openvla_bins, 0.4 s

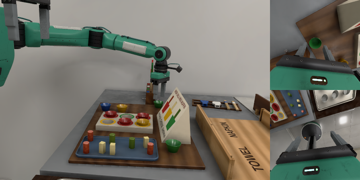R -247 -131 551, -4 97 25, -18 24 -95, 110. L 121 28 1164, -4 97 24, -58 17 -79, 60. Base. Camera 386, 4 -97 -25

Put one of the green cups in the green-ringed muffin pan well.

128 128 128 128 128 128 255 128 128 127 128 128 128 139 128 128 128
